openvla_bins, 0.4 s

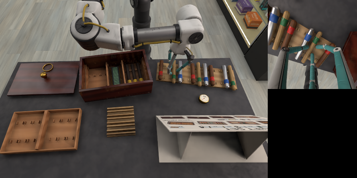R 201 -98 825, 2 53 85, -99 -12 10, 31, tips 0 -22 199, 19 11 200, -19 11 200. Base. Camera 1541, -2 -53 -85

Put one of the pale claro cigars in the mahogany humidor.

127 130 131 128 128 128 46 128 127 128 128 128 128 128 128 128 128 128 128
